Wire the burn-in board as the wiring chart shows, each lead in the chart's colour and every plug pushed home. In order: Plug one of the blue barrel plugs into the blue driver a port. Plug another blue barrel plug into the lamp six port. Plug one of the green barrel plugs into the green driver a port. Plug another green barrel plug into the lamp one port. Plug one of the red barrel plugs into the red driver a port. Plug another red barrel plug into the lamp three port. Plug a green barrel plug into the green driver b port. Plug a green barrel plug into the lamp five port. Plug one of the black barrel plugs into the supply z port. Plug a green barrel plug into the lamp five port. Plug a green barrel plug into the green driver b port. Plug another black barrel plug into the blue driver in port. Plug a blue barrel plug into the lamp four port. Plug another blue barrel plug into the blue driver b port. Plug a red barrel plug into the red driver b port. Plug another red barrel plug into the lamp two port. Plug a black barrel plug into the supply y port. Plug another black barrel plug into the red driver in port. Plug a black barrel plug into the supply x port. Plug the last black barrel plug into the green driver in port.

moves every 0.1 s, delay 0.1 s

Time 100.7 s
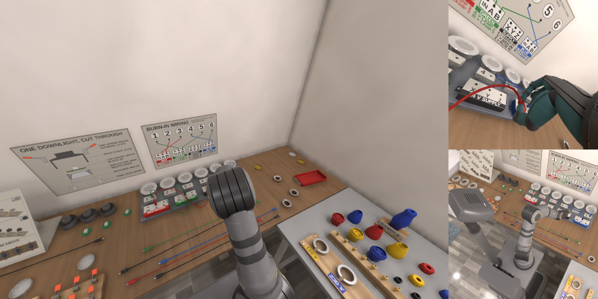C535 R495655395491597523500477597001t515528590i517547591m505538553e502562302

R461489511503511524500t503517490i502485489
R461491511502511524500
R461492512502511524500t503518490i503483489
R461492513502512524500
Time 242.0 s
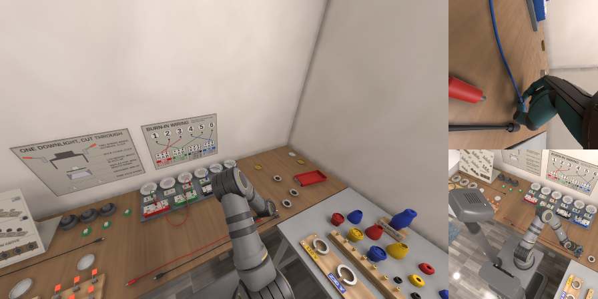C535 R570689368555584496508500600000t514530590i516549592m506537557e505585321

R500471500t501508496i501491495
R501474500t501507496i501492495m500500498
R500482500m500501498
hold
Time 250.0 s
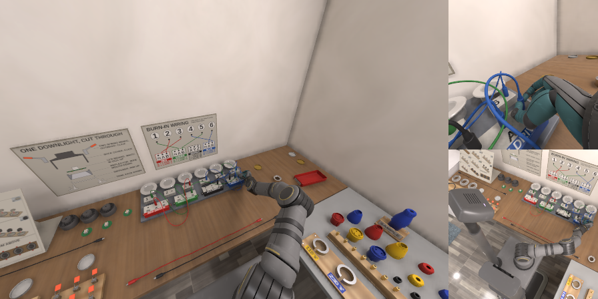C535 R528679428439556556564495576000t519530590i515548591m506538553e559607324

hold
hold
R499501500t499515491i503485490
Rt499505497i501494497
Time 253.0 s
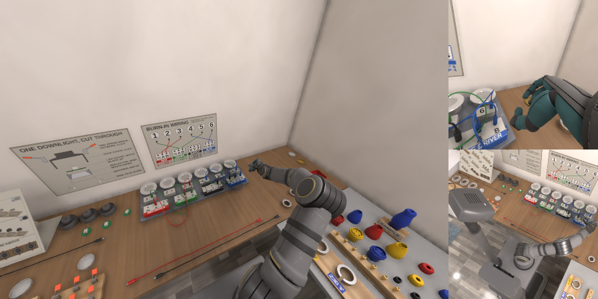C535 R541652415452577542546481587013t514522590i514557591m506536562e561580307

B461498500
B465499500
B479499500
hold
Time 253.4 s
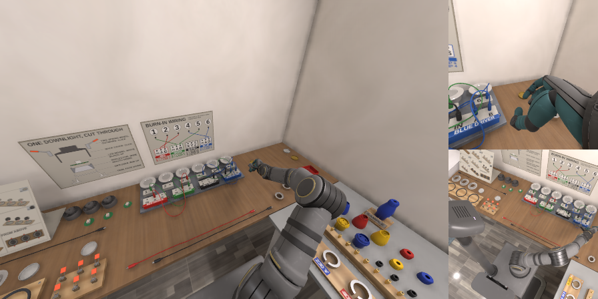C535 R541650417452576543546481587013t514522590i514557591m506536562e559579310

hold
hold
hold
hold
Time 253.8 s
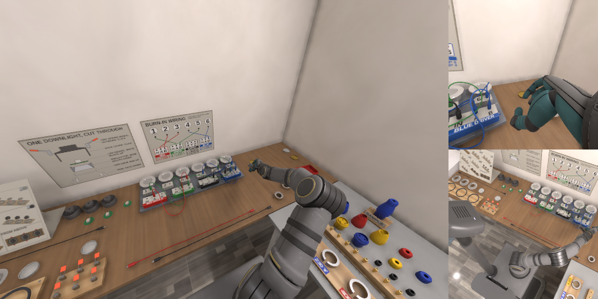C535 R541651418452577542546481587013t514522590i514557591m506536562e560579309

hold
R499500490499497494500t500501500i500499500
R498500480498493488500t500502499i500498499
R497501471497490482500t500506498i501494498m500500499
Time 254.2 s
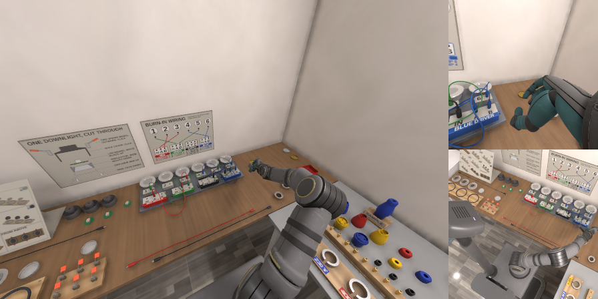C536 R541653414453578542545480587012t515522590i514557591m506536562e559581306

R497502467497489479500t500502500i500498500m500500501
R497504465496488478500t500505499i500496499m500500499
R496505465496488478500t500498501i500502501m500500501
R496506465496488477500t500497501i500502501
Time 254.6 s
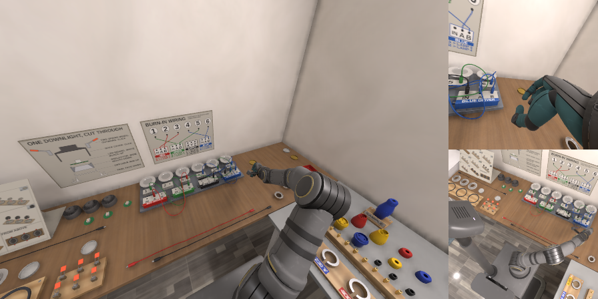C536 R540654404467588534530475592005t515526589i515553590m506536561e555574302

R496507465496488477500
R496509465496487477500
R497511466496487477500
R497512467496488478500
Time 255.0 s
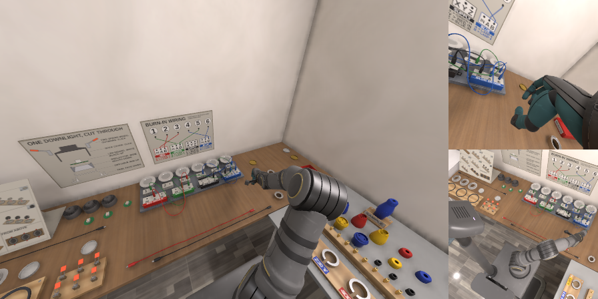C536 R540657392486595528511474596010t514523591i515555591m506536562e548567297

R496514468496488478500
R496516469496488478500
R497518470496488478500
R497521472496488477500
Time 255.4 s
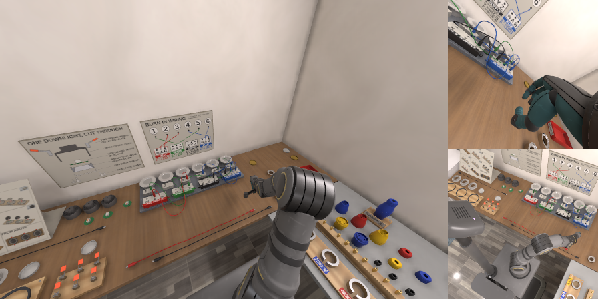C536 R539662382505597523492477597010t515523591i515555591m506536562e539563295

R497524473496488477500
R497526476496488477500
R498528479496488477500
R498531483496488477500
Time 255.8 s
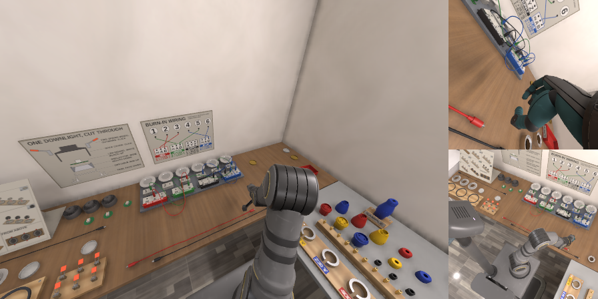C536 R539669374526594522474485596010t515523591i515555591m506536562e533562296

R499532486497488478500
R499534489497490480500
R499533492497491483500
R499530495
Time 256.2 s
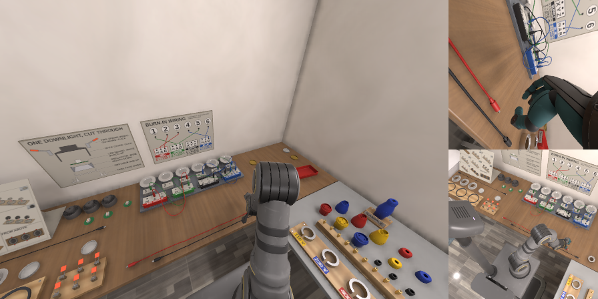C536 R539679369544587523461496592010t515523591i515555591m506536562e528565303

R500524497499497494500
R500516498
hold
hold
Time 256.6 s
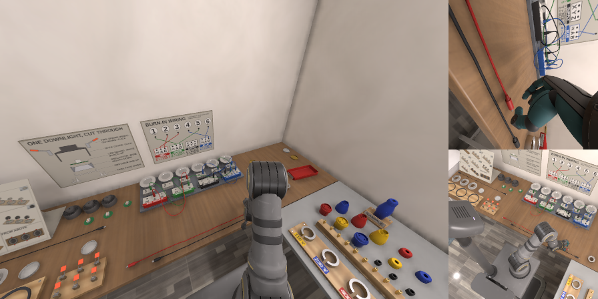C536 R539686368549584523457500590010t515523591i515555591m506536562e526570310

hold
hold
R499507502
R498513503500501500500
R498516504
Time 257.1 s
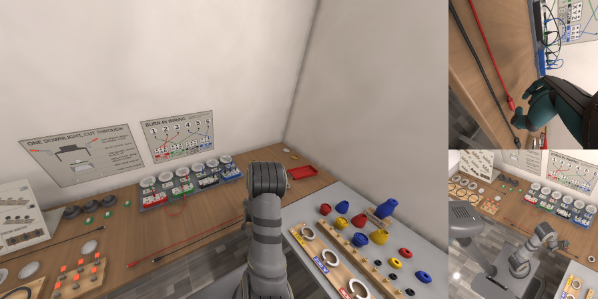C536 R539687368549584523457500590010t515523591i515555591m506536562e526571311

R498514503500501500500
R499512501
R500510500
hold
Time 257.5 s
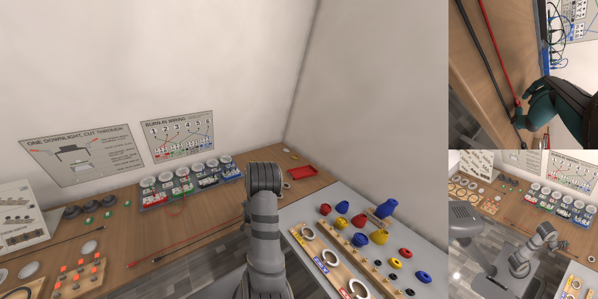C536 R538691369549584523458500591010t515523591i515555591m506536562e525575315

hold
hold
hold
Rt500505500i500496500
hold
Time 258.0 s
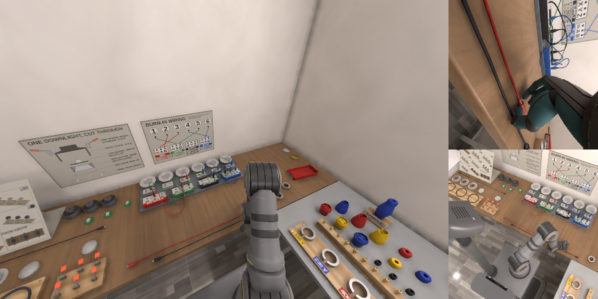C536 R538693369549584523458500591010t514523590i515555591m506536562e525576316

hold
R500502500i501496501
hold
Ri501496501
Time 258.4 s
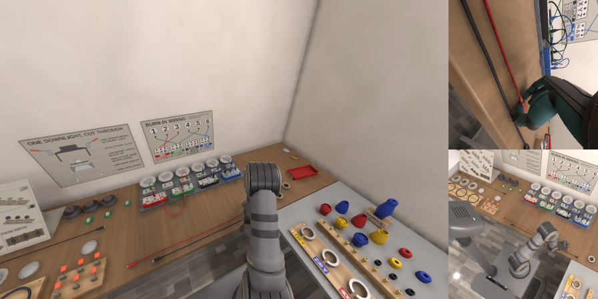C536 R538693369549584523458500591004t514527590i515552591m506536562e525576316

Rt500502500i500496500
Ri500495500
Rt501501499i500498499
Rt502508495i502492495m500500498
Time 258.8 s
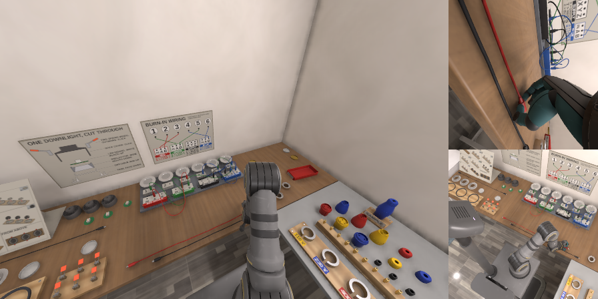C536 R538692370549584523458499591002t514528591i515549591m506536562e525576316

Rt503515491i503486491m500500497
Rt502516491i503485491
R500500499t502517491i503484491m500500497
R500495499m500500497
